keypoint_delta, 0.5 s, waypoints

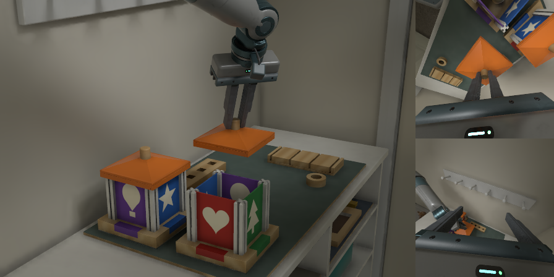R 234 -45 1244, -85 50 17, 20 0 98, 128. L 54 371 1144, -12 91 39, -95 0 -30, 21. Camera 577, 0 34 94, 100 1 0

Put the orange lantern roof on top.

R500500500499500500500499499 L483486343519500505479500493
